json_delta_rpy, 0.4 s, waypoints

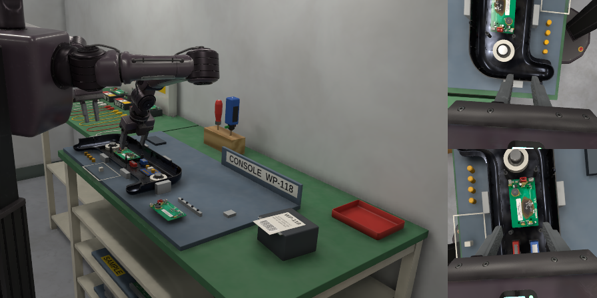R 418 -166 89, 25 34 -91, 81 -59 0, 70. L 509 53 130, -20 -28 -94, -81 59 0, 30. Base. Camera -1026 -920 664, 90 26 -34, 29 -96 4

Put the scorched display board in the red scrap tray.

{"right": {"position": {"x": 45.1, "y": 56.1, "z": -23.3}, "rotation": {"roll": 0.1, "pitch": -0.1, "yaw": 0.1}}, "left": {"position": {"x": 0.0, "y": 0.7, "z": -0.2}}}
